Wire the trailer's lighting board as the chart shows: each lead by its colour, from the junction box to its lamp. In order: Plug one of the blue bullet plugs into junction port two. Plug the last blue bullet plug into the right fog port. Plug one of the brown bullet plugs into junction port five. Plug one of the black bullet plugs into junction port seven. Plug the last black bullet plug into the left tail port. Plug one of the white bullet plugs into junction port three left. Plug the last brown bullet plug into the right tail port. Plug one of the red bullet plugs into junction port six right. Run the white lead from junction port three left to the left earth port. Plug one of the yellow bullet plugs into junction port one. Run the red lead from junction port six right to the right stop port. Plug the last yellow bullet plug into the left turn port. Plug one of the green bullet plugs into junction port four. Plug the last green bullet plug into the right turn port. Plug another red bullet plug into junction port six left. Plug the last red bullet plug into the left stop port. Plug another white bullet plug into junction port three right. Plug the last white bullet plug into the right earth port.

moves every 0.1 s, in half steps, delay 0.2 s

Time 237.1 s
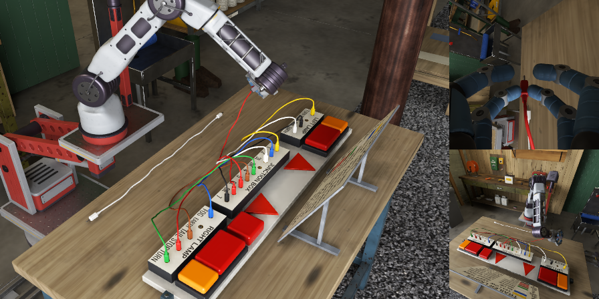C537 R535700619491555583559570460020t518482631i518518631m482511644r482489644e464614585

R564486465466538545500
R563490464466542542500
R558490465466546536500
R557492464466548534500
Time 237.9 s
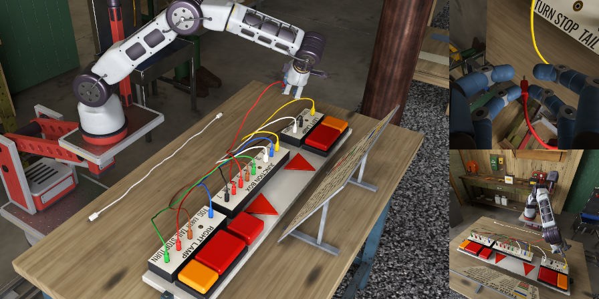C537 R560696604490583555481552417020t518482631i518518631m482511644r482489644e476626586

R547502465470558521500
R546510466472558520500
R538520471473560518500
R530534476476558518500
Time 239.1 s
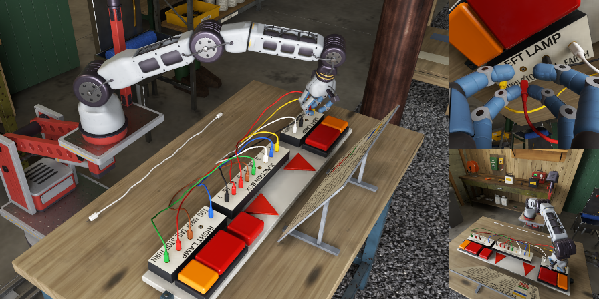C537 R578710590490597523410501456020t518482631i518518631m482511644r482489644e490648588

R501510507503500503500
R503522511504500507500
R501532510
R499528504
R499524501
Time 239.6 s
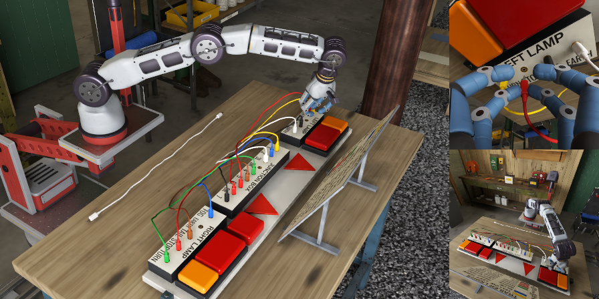C537 R578712591488596524410500456020t518482631i518518631m482511644r482489644e492652588

R500526500
R500528500
R499528501
R499528501
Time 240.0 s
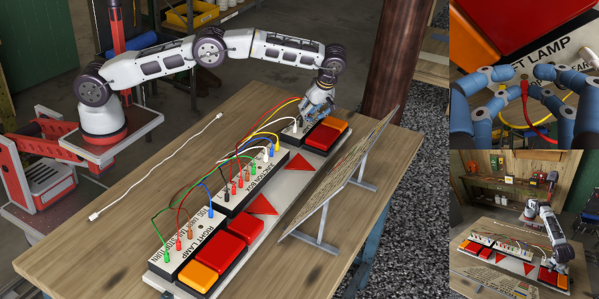C537 R578718592487596524410499456020t518482631i518518631m482511644r482489644e492653589

R500528503
R500524503
hold
R500514500
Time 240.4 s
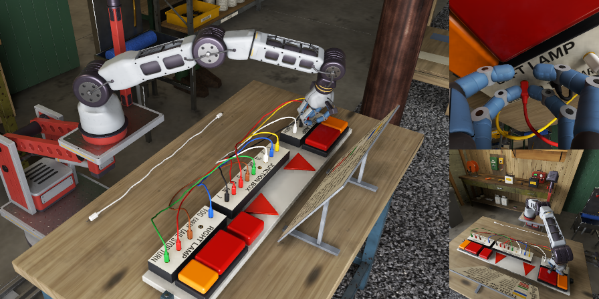C537 R578721592488596525410500456020t518482631i518518631m482511643r482489643e492653588

R500508500
hold
hold
hold
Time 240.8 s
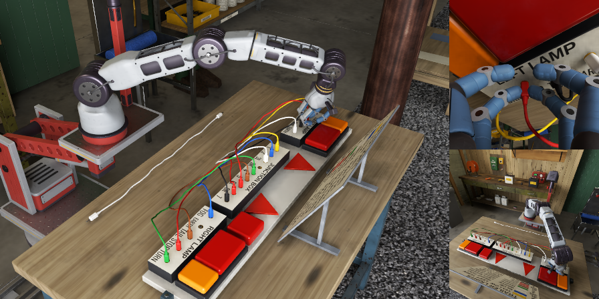C537 R578721592487596525410500456020t518482631i518518631m482511643r482489642e492653588

Rm500500499r500499499
Rm500509498r500491498
hold
Rm500509497r500491497
R500498500m500506501r500493501
Rm500502502r500497502
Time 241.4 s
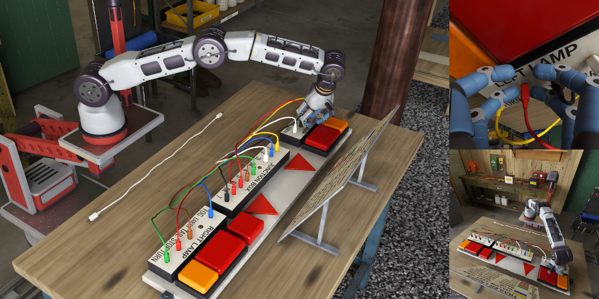C537 R578722592487596525410499456019t518482630i518518631m482517641r482483641e492653589

Rm500500504
Rm500499502
Rr500501501
hold
hold
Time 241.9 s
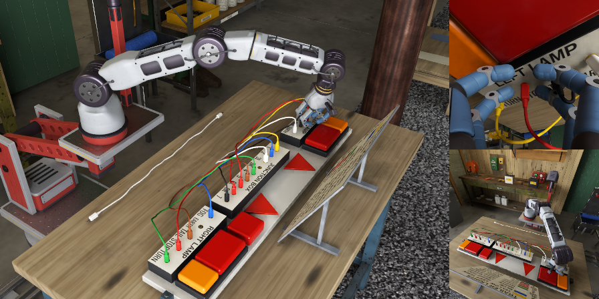C537 R578722592487596524410499456020t518482631i518518631m482521644r482478642e492653589

R500480497500500497500
R503458494501498493500
R503438494507488487500m500499500r500501501
R503438494513476482500m500499501r500501502
R499436496519462476500m500499502r500501503
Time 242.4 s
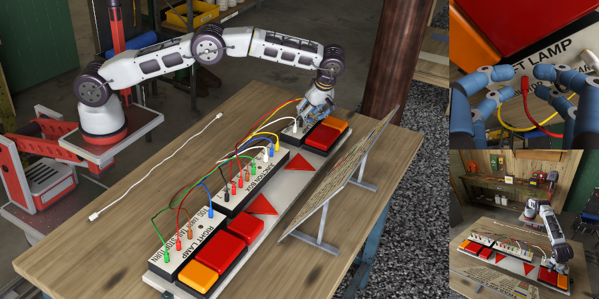C537 R578716592490596525411503455020t518482631i518518631m482521644r482479643e491651588

R494442497521452470500m500499502r500501502
R484448504526446469500m500499502r500501502
R470454510527446471500r500501501
R457466517529446472500
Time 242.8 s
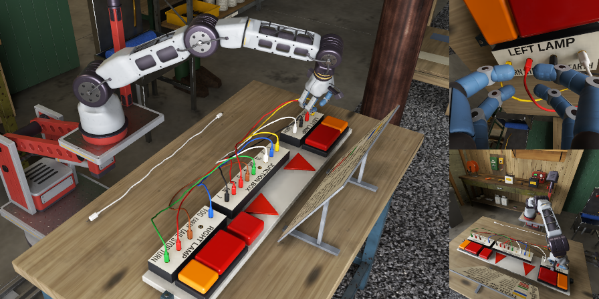C537 R578704591498593536429524434019t518482631i518518631m482520646r482479646e487643585

R448476521529446472500r500501500
R442490524529448469500
R439498526531450466500
R435502528533452465500
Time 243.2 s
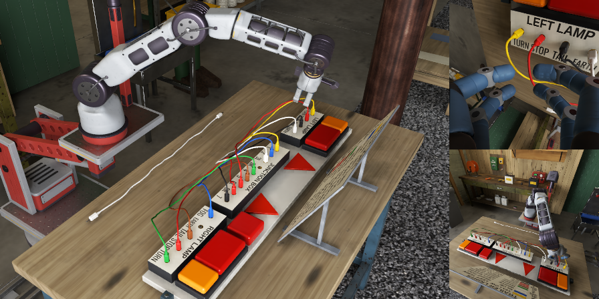C537 R569697595499584554465550421019t518483631i518518631m482520647r482480647e479632582

R433506526533456462500
R429506528533460456500
R426510525532464452500
R423512525532468449500
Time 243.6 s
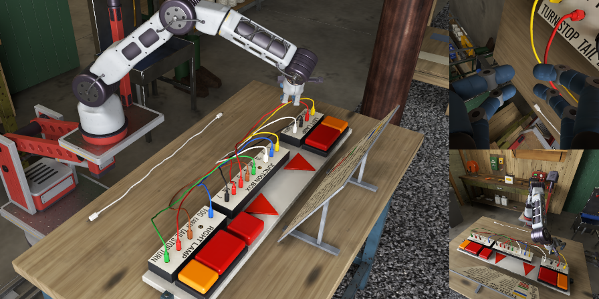C537 R555698602499570571506571430019t518482631i518518631m482520647r482480646e471623581

R422514526529474446500
R418516525527480442500
R414516526525486439500
R411522526520492438500
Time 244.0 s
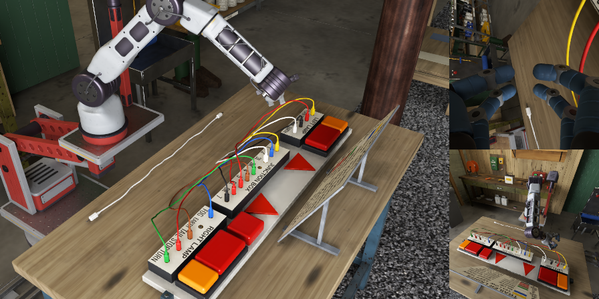C537 R540700607506552585545574451019t518482631i518518631m482520647r482480646e463615579

R408524529515496435500
R404526527508502434500
R401530530501506435500
R401536533492510435500
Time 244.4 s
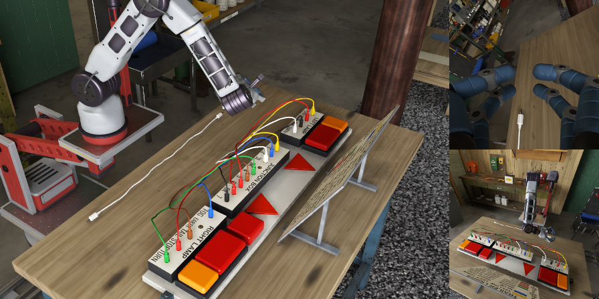C537 R522703613521534592576553463019t518482631i518518631m482520647r482480646e455609577

R405544535485512439500
R421552528481510449500
R443554522479506462500
R470548512
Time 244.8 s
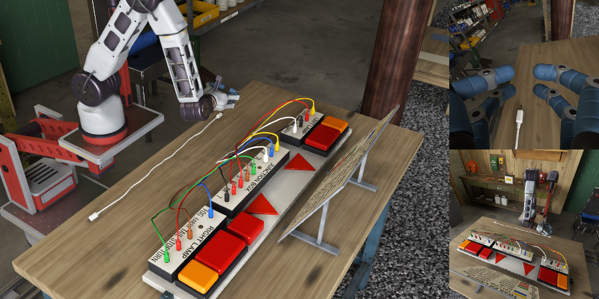C537 R503711619542525587588513454019t518482631i518518631m482520647r482480646e449605577

R489536506496500496500
R500522500
R500508500501500501500
hold
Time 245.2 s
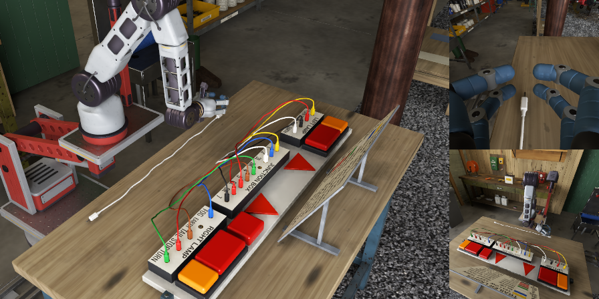C537 R497720621547526584587499451019t518482631i518518631m482520647r482480646e454610574

hold
R500520503499500501500
R501540504
R501548504
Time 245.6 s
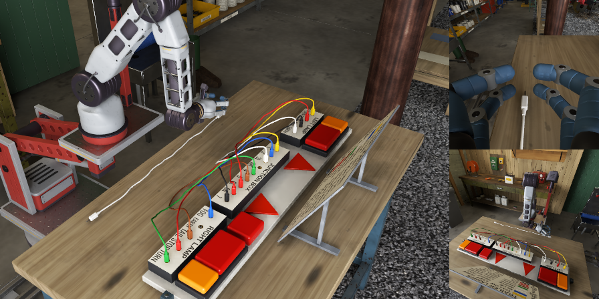C537 R497720621547526584587500451019t518482631i518518631m482520647r482480646e456611573

R499540501
R500530500
R500520500500502500500
R500510500
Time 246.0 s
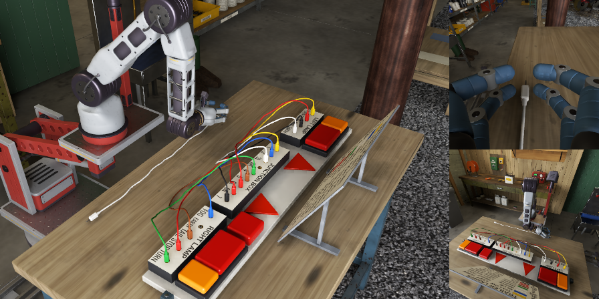C537 R497729621547526584587500451019t518482631i518518631m482520647r482480646e463618570

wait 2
R500500500
Rm500491500r500510500
Rm500480492r500520492
Rm500480492r500520492
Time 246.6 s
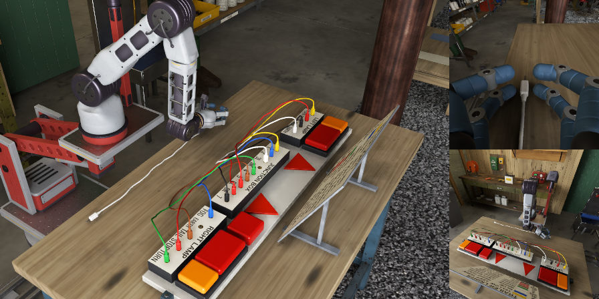C537 R497731621548526584587500451019t518482631i518518631m482520647r482480646e465621569

Rm500481491r500519491
Rm500481490r500519490
hold
hold
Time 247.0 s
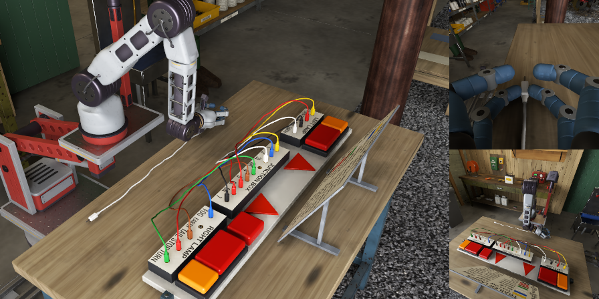C537 R497731621547526584587500451019t518482631i518518631m482512645r482489645e465621569

hold
hold
hold
hold
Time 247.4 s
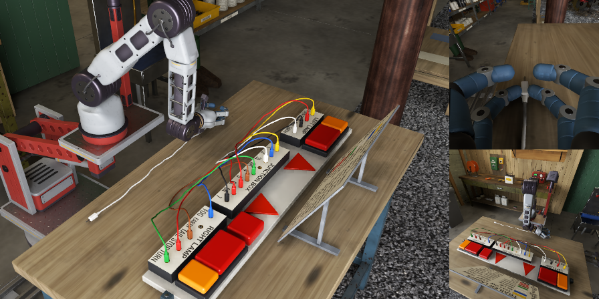C537 R497731621547526584587500451020t518482631i518518631m482512645r482489644e465621569

R500480500500498500500
R501456499501494499500
R504428493504488504500
R511412483507482513500
R517398463501478521500
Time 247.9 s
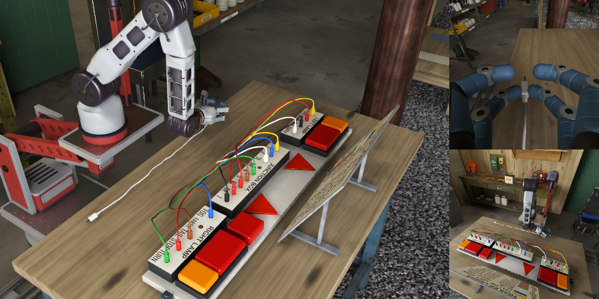C537 R497726621545526585588500453020t518482631i518518631m482512645r482489644e462617571

R530402439494480525500
R539414417484484532500
R546434401478490538500
R550450394471496545500
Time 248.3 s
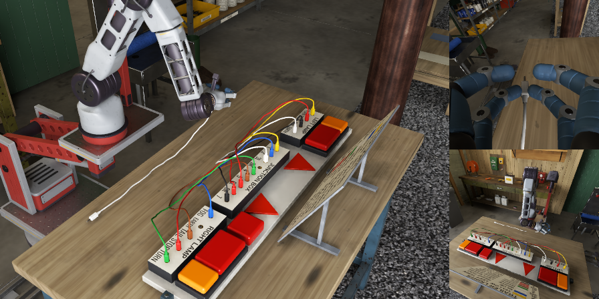C537 R501706612529533590593514465020t518482631i518518631m482512645r482489644e446604576

R553464392466500548500
R552472396461508549500
R549478399457514548500
R546484404457520545500
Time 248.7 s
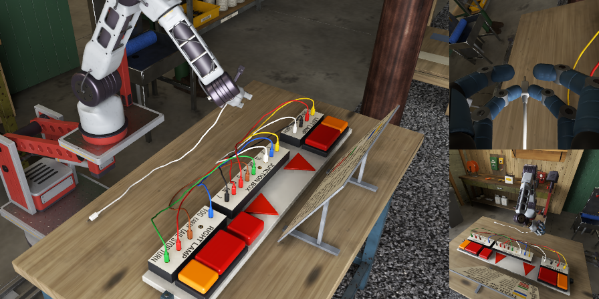C537 R511697590512558581586534463020t518482631i518518631m482512645r482489644e440601576

R545488406456524541500
R542492408456528538500
R540496413456532535500
R540500415456536532500
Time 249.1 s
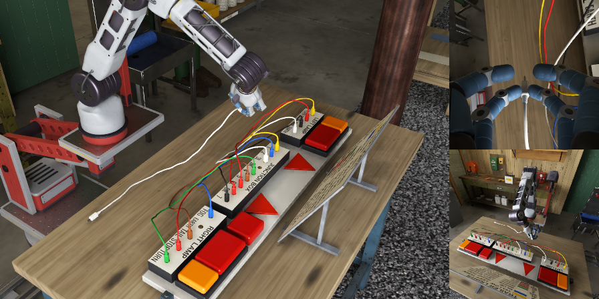C537 R520694570501582558567543439020t518482631i518518631m482512645r482489644e444603574

R537504415456538529500
R536508417456540527500
R535516418456542524500
R533528422456542524500
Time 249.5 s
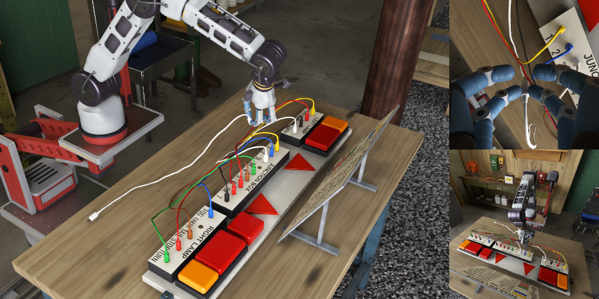C537 R528694551493595531540531414020t518482631i518518631m482512645r482489644e451608573

R530544428459542524500
R522560451467532521500
R512568472480520517500
R506558492491508511500
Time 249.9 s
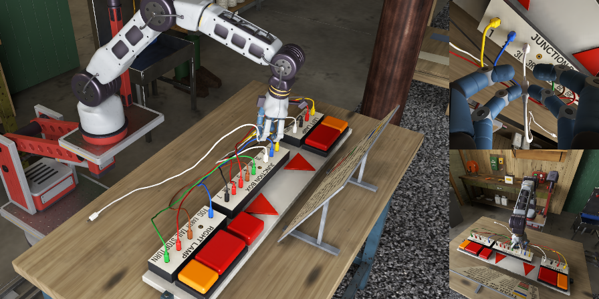C537 R535699534483598506508507401020t518482631i518518631m482512645r482489644e461616570

R503544497499502507500
R500522500501500504500
hold
R499502501500500500500
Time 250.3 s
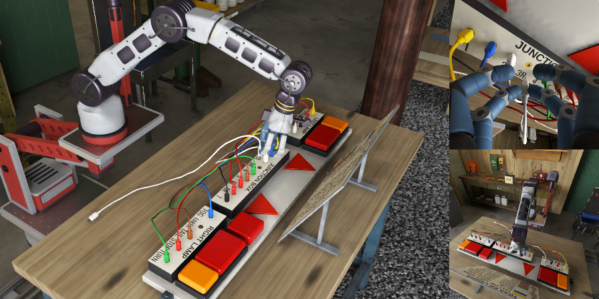C537 R536710532476597501502502400020t518482631i518518631m482512645r482489644e468623568

hold
hold
Rm500485494r500515494
Rm500481490r500519490
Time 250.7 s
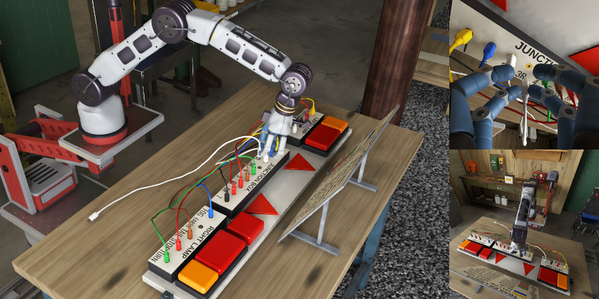C537 R535710532475597502502502400020t518482631i518518631m482512645r482489644e468624568

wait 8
R501512493499500501500
R503526486497500506500
R503534489
R501530496
R500526500
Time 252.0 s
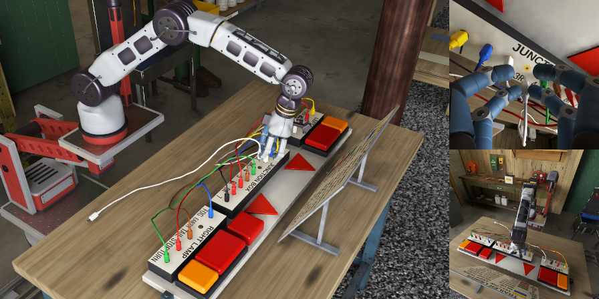C537 R536713531474596501502501400020t518482631i518518631m482512645r482490644e470626567

R500528500
R499528501
R499532501
R499532501
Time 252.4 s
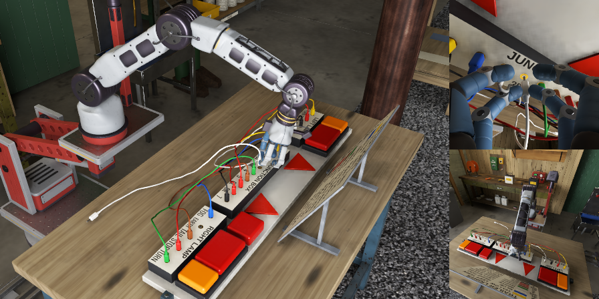C537 R536718530473596501502501400020t518482631i518518631m482513645r482491643e471628566

R497534500
R496526501
hold
R497518500
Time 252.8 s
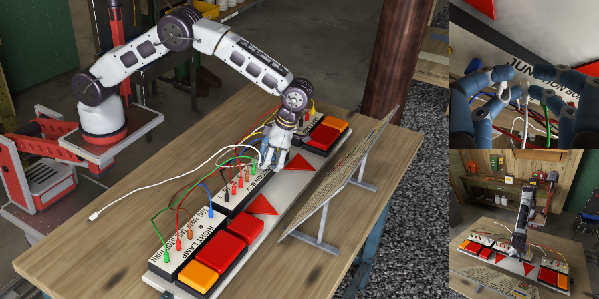C537 R536721530473596500502501400020t518482631i518518631m482512643r482490642e472629566

R499512501
R499510501
hold
hold
Rm500510499r500491499
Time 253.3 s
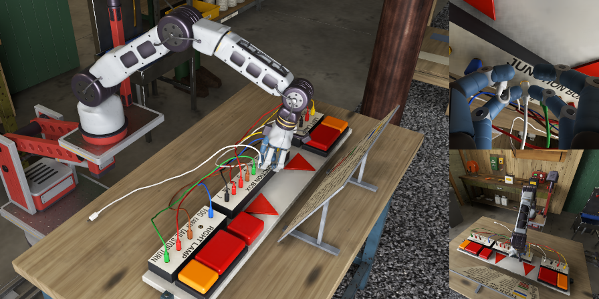C537 R536721530472596501502501400020t518482631i518518631m482512643r482490642e472629566

Rm500509498r500491498
Rm500509498r500491498
Rm500509499r500490498
Rm500503501r500487501
R500502500m500500502r500483503
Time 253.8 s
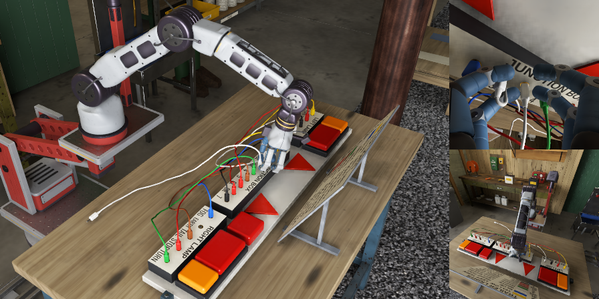C537 R535722530473596501502501400020t518482631i518518631m482519641r482485639e472629566

Rr500488505
Rm500498502r500499504
Rm500498502r500506503
Rm500498503r500507503
